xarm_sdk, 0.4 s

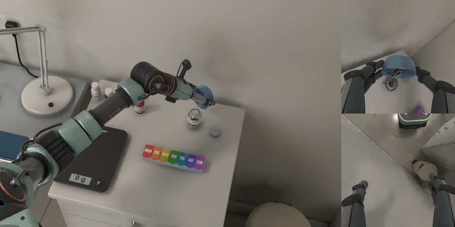R 657 -236 207, 0 0 -100, 0 100 0, 126, tips 0 -75 146, 12 74 147, -12 74 147. L 686 489 130, 72 -6 -69, 18 -95 26, 62, tips 0 42 145, 12 -36 147, -12 -38 146. Camera 146 -190 1175, 33 51 -80, 86 -51 2
right.set_servo_cartesian([656.6, -236.4, 207.1, -179.9, -0.1, -180.0])
right.set_gripper_position(850)
right.move_thumb(0.0, -74.9, 145.6)
right.move_index(11.5, 73.6, 146.7)
right.move_middle(-11.5, 73.6, 146.7)
left.set_servo_cartesian([686.2, 489.3, 130.1, 159.2, -42.3, 25.0])
left.set_gripper_position(417)
left.move_thumb(0.0, 41.9, 145.3)
left.move_index(11.5, -35.8, 146.8)
left.move_middle(-11.5, -38.3, 146.4)

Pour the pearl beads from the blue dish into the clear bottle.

right.set_servo_cartesian([656.5, -236.3, 207.3, -179.9, -0.1, -180.0])
left.set_servo_cartesian([680.4, 500.9, 129.1, 144.1, -37.8, 51.3])
left.set_gripper_position(317)
left.move_thumb(0.0, 28.0, 143.4)
left.move_index(11.5, -24.7, 145.4)
left.move_middle(-11.5, -27.2, 145.4)
